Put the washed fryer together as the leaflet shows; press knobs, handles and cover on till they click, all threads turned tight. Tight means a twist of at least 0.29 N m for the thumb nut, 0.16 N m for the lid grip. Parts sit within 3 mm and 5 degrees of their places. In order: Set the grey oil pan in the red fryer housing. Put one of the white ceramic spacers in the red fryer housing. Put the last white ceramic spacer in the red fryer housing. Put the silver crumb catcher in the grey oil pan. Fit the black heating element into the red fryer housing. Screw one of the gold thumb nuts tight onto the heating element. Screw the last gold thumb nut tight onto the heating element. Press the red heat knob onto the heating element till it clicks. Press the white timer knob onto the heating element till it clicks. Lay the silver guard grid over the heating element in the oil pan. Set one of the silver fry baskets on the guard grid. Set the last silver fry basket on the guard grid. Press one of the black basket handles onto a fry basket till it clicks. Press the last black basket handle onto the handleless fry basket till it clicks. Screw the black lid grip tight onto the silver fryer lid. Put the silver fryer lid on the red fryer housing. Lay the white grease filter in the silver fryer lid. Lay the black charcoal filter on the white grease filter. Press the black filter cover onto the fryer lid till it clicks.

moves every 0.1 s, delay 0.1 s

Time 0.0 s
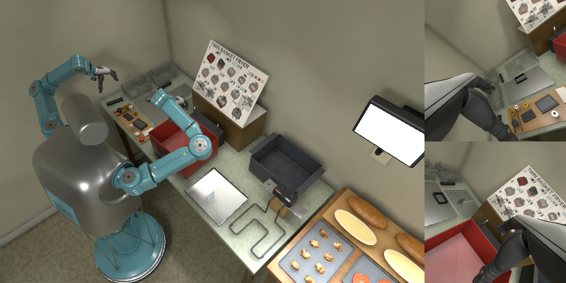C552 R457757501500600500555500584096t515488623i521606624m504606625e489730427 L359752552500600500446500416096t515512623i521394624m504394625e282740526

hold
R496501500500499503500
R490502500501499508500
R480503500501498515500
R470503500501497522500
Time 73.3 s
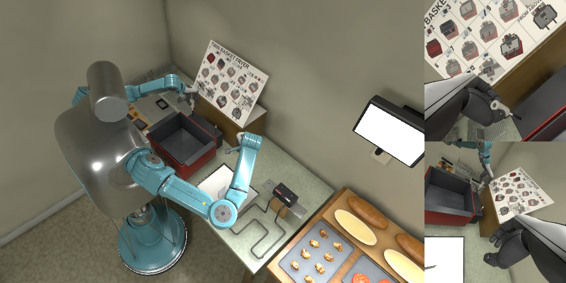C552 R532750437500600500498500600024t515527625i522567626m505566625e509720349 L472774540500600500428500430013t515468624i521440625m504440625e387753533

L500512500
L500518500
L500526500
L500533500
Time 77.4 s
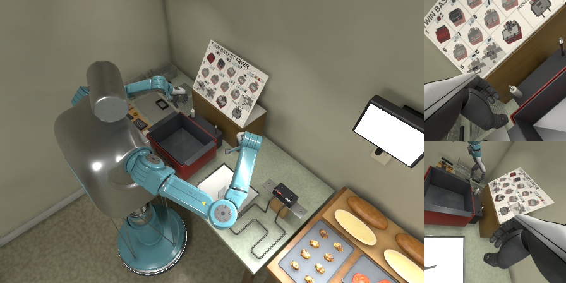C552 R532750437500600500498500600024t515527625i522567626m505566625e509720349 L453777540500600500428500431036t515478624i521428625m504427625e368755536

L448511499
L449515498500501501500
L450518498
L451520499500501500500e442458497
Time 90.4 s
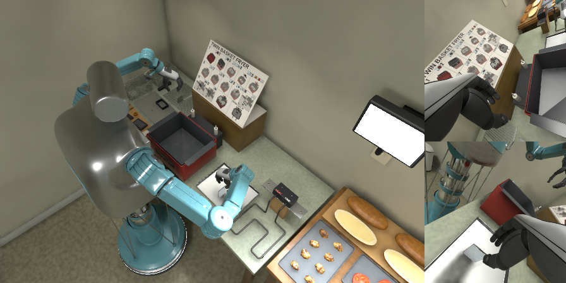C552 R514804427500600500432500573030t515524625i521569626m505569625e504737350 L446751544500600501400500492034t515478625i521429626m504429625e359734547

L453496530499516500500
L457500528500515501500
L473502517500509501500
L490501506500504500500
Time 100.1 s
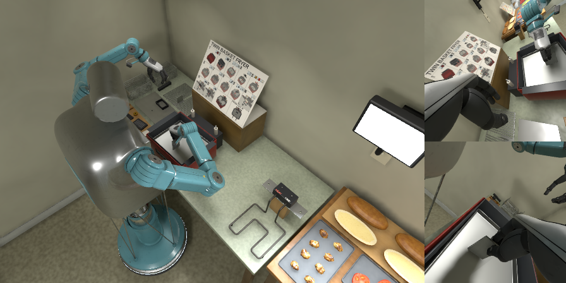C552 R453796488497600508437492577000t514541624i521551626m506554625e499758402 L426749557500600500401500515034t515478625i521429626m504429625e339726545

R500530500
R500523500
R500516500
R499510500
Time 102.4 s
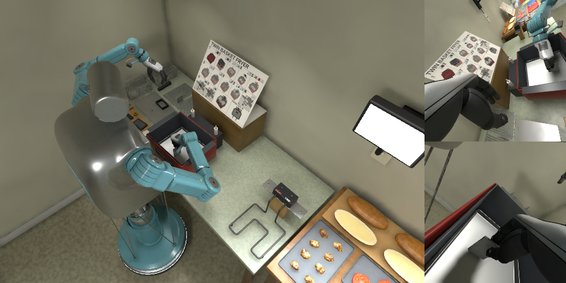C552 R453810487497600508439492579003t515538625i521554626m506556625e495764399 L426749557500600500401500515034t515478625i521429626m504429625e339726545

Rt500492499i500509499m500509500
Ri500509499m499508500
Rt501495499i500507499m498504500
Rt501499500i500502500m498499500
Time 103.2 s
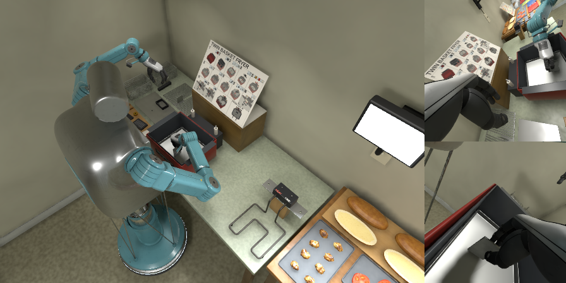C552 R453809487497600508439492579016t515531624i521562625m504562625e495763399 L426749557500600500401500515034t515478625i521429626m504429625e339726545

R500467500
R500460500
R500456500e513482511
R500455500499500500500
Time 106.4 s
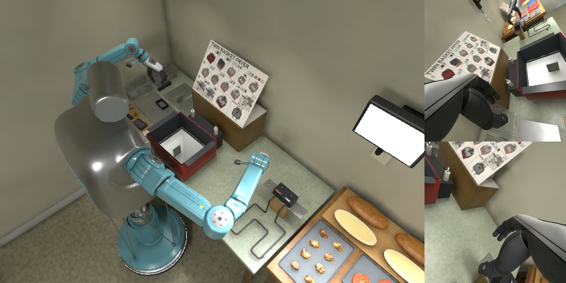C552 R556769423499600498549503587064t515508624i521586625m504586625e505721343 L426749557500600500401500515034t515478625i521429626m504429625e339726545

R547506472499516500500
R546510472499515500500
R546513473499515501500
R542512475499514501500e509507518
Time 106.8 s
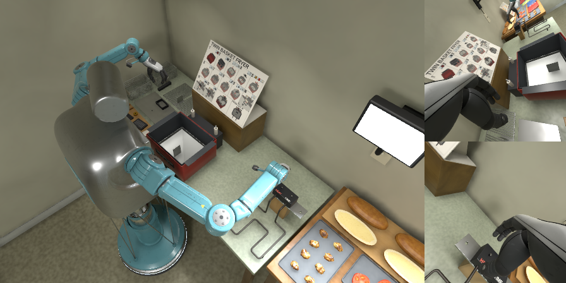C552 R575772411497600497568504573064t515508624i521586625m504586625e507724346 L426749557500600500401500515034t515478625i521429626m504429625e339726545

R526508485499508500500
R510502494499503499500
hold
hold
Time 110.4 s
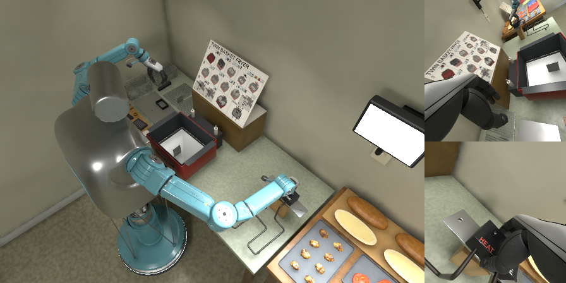C552 R584785405497600497575505566047t517516625i517578625m504577625e508729352 L426749557500600500401500515034t515478625i521429626m504429625e339726545

R499482500t503554476m501481494
hold
hold
hold
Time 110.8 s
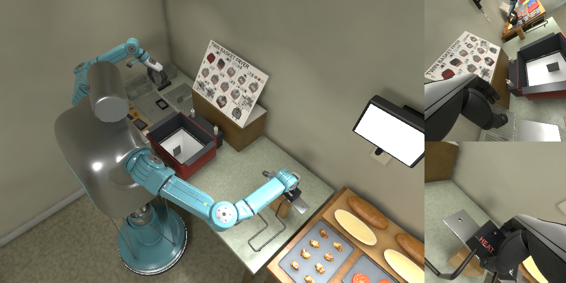C552 R584778405497600497575505566047t517516625i517578625m503577625e509727351 L426749557500600500401500515034t515478625i521429626m504429625e339726545

R497496502
R494493505t502553476
R490489510499499501500
R487485516
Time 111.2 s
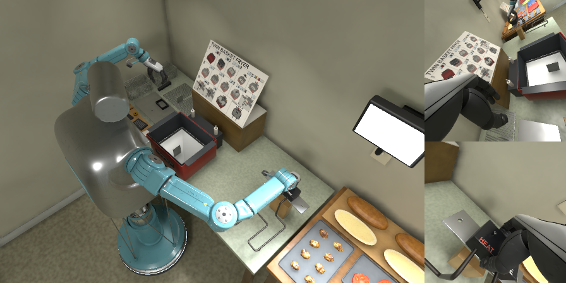C552 R583777406497600497575505566047t517516625i517578625m503577625e509727350 L426749557500600500401500515034t515478625i521429626m504429625e339726545

R482480523
R477477528499499500500
R472474533
R470473536500499501500
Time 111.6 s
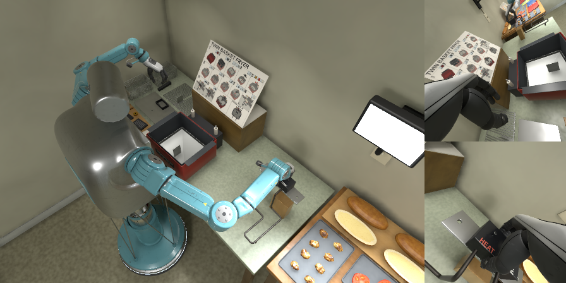C552 R576771415497600496574505567047t515516625i517578625m503577625e509725351 L426749557500600500401500515034t515478625i521429626m504429625e339726545

R469473538500498501500
R468474539t502553476e508499516
R467475539499498501500
R468475539
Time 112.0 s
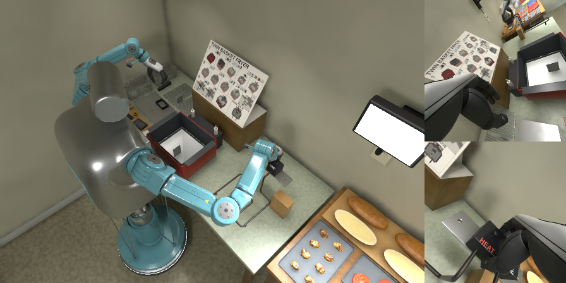C552 R563761431497600496573506568047t515516625i517578625m503578625e511725355 L426749557500600500401500515034t515478625i521429626m504429625e339726545

R468476539
R468476539500498500500
R467476539
R467477540499498500500
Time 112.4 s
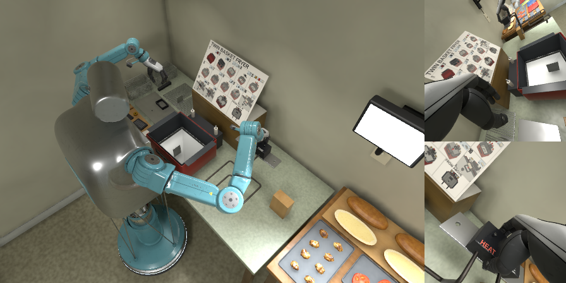C552 R550751448497600495572506570047t511516624i517578625m503578625e515726367 L426749557500600500401500515034t515478625i521429626m504429625e339726545

R466482541
R466488542499498501500
R465494542
R465497542500498501500e498499541
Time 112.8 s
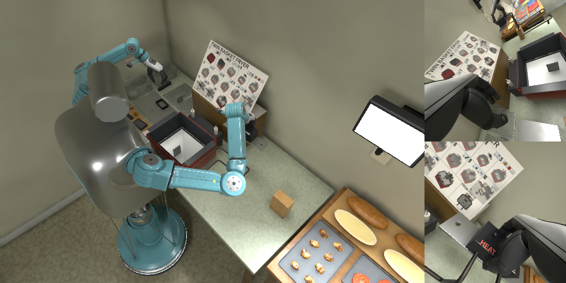C552 R536745465497600494570506571047t511516624i517578625m503578625e518726385 L426749557500600500401500515034t515478625i521429626m504429625e339727545

R465497542500498500500t507553476m501479493e495497542
R465497542e492497544
R464497543499499500500e490496544
R464498542499498501500
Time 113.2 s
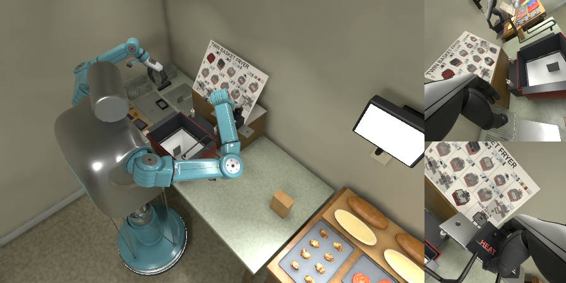C552 R522744483497600494568506573047t511516624i517578625m503578625e516726403 L426749557500600500401500515034t515478625i521429626m504429625e339726545

R465497542
R465497542500498500500
R465498542500498500500e481487539
R465498541e480482537
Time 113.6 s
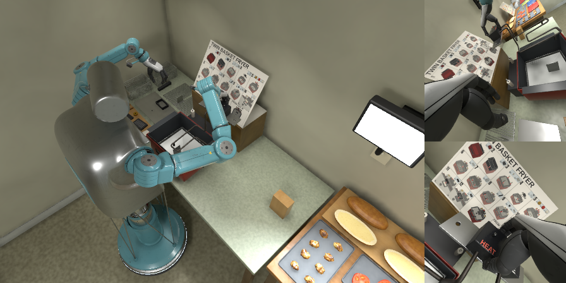C552 R507744501497600493567507574047t511516624i517578625m503578625e509724422 L426749557500600500401500515034t515478625i521429626m504429625e339726545

R468500538500499500500t508553476e478486534
R472504534499498500500e476493530
R478507526e480498521
R484508519e485499514
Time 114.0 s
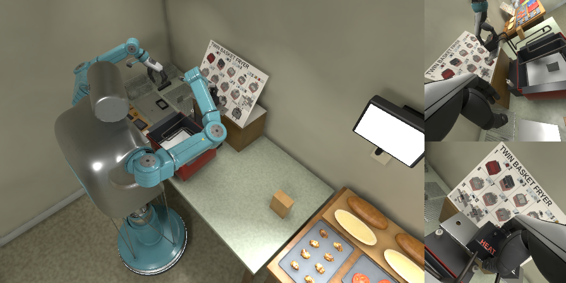C552 R493746518497600493565508576047t513516624i517578625m503578625e500719436 L426749557500600500401500515034t515478625i521429626m504429625e339727545

R490507512
R494504507
R497501503
hold
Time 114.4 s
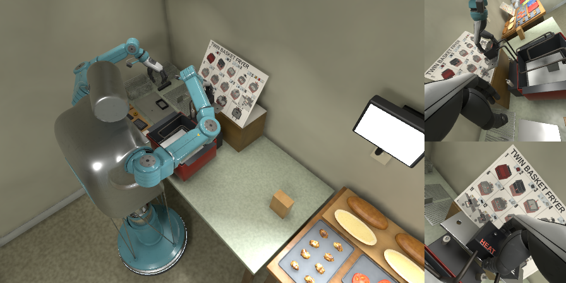C552 R488750524497600492565508576047t513516624i517578625m503578625e495719441 L426749557500600500401500515034t515478625i521429626m504429625e339726545

hold
hold
hold
Rm501480494
R499496499
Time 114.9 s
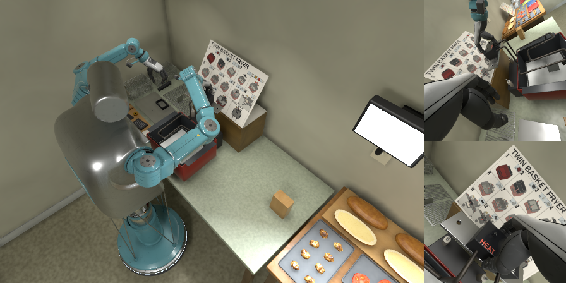C552 R488750524497600493565507576047t513516624i517578625m503578625e495719441 L426749557500600500401500515034t515478625i521429626m504429625e339726545

hold
hold
hold
R499502499500501501500
R497508498501503501500
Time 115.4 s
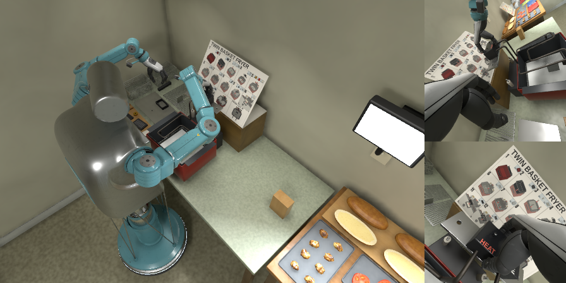C552 R488750524497600493565507576047t513516624i517578625m502578625e495719441 L426749557500600500401500515034t515478625i521429626m504429625e339726545

R496518497501504501500
R497525497501504500500
R498531498
R499532499
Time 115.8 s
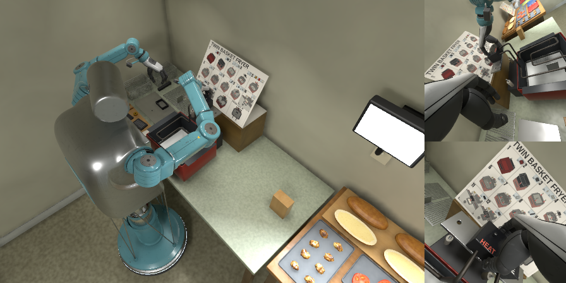C552 R487757523496600495568506573047t513516624i517578625m502578625e495725440 L426749557500600500401500515034t515478625i521429626m504429625e339726545

R501530501
R502527502
R502521502
R501516502
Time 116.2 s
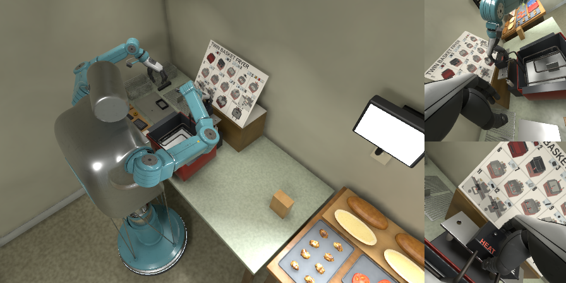C552 R487771524496600495569506572047t513516624i517578625m502578625e494732438 L426749557500600500401500515034t515478625i521429626m504429625e339726545

R500507501
hold
hold
hold
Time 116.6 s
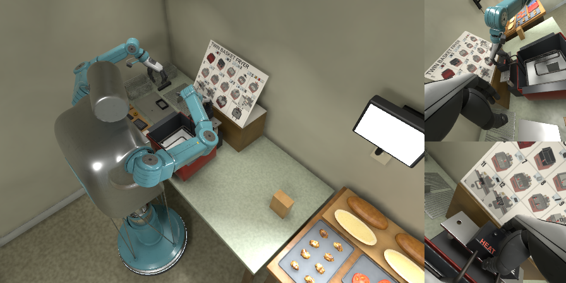C552 R488776524496600495569506572047t513516624i517578625m502578625e493734438 L426749557500600500401500515034t515478625i521429626m504429625e339726545

R501497500
R501498500499500501500
R500501500t505553476i504462487m501481494
R499505500e500500500
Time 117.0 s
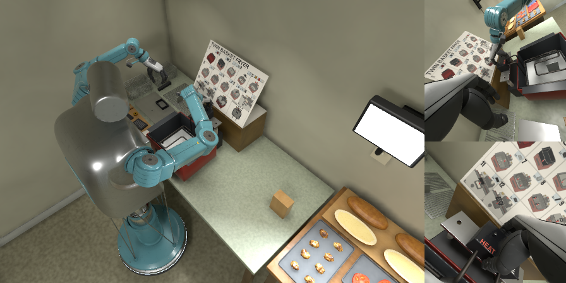C552 R488776524496600495569506572047t513516624i517578625m502578625e493734438 L426749557500600500401500515034t515478625i521429626m504429625e339726545

R499507500i499465489m500480494e500501499
R501507499t508554476i487477494m500479493e500502499
R501510498e500504498
R502513498t512554476i490472491m502479494e499506497
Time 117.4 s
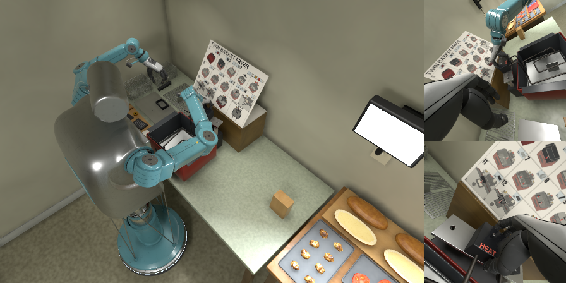C552 R487779525496600495569506572047t508516624i531575625m501579625e492735438 L426749557500600500401500515034t515478625i521429626m504429625e339726545

R502517498t513553477i492469490e498507498
R502520498498501501500t512553477i492466488m505478494e498507498
R502520497e498507497
Re498507497
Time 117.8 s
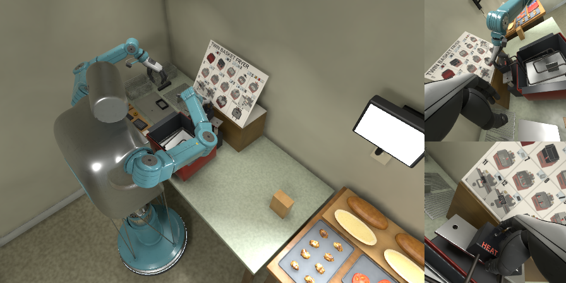C552 R487779525496600497569505573047t508516624i525576625m501580625e492735438 L426749556500600500401500515034t515478625i521429626m504429625e339726545

hold
hold
R502514497
R502511497
R502507497
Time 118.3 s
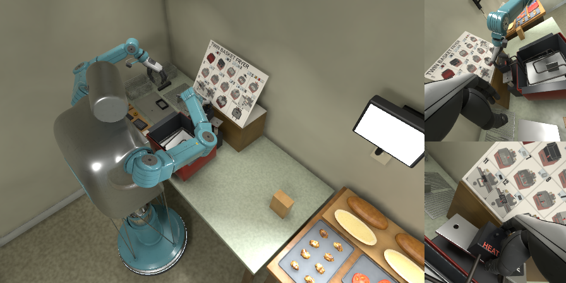C552 R487780525496600496569505573047t507516623i520577625m504579625e492736438 L426749557500600500401500515034t515478625i521429626m504429625e339726545

R502501496
R502496497
R501491498
R500485499
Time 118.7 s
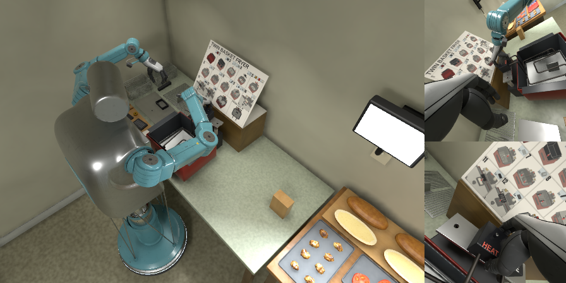C552 R488780524495600495569507572047t509516624i520577625m504579625e492735438 L426750557500600500401500515034t515478625i521429626m504429625e339726545

R499483500
R500488500
hold
hold
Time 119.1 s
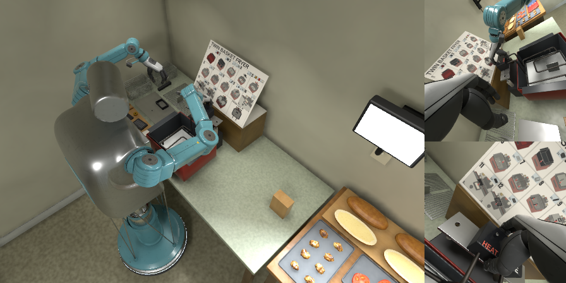C552 R488775524495600495569507572047t510516624i520577625m504578625e493734438 L426749557500600500401500515034t515478625i521429626m504429625e339726545

hold
R499498500499501500500
R499498500499503499500t509553477i500464488
R499497501500505499500
R498497501500506499500
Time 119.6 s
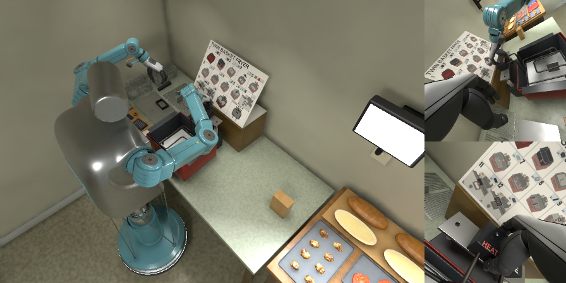C552 R488775524496600495570507571047t510516624i519577625m504578625e492733439 L426749557500600500401500515034t515478625i521429626m504429625e339726545

hold
Rt508553477
hold
hold
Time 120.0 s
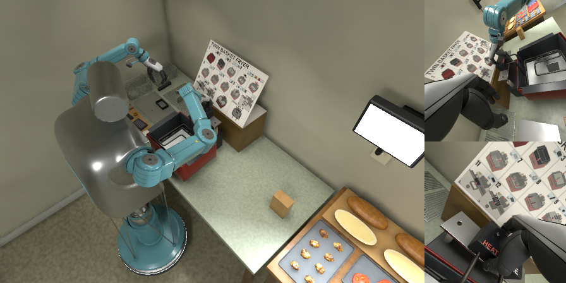C552 R487775525497600495574505567047t510516624i517577625m504578625e491733440 L426749557500600500401500515034t515478625i521429626m504429625e339726545

R500497500499498500500
R500497500499497500500t507553477i503463487
R500498500499497500500
hold
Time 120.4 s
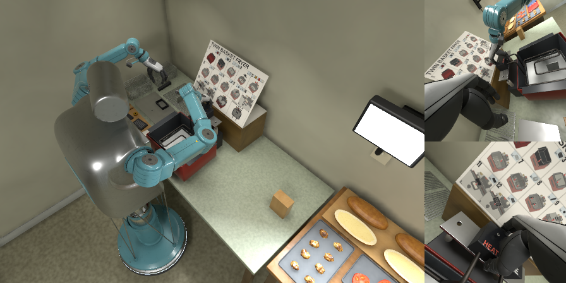C552 R488775525497600495573505568047t509516624i519577625m504578625e491733440 L426749557500600500401500515034t515478625i521429626m504429625e339726545

Ri498465488
hold
R499497500499502500500e500495502
R499497500499510499500e497489507
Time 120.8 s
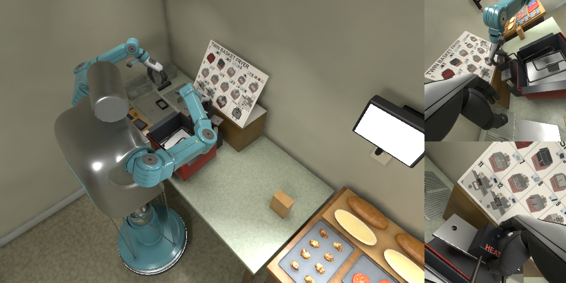C552 R487775525497600495572506569046t504517623i525576625m507579625e491733440 L426749557500600500401500515034t515478625i521429626m504429625e339726545

R499498501499516497500t514552478i495467488m498478493e493483512
R499501500499512497500e494487509
R500505500500505499500e498494504
R500509499t516552478i497466488e500498501
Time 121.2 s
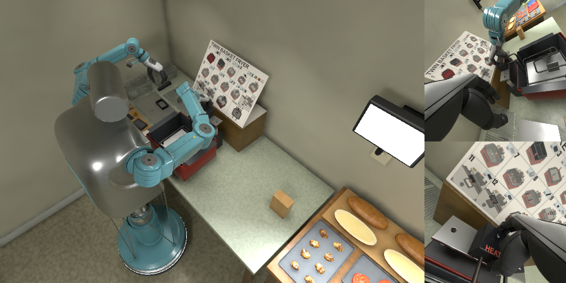C552 R487776525500600494582503557046t504517623i523576625m506579625e490729443 L426749557500600500401500515034t515478625i521429626m504429625e339726545

R501510499e501498500
R500508500e500498501
R500507500e500498501
R499510500e498501501
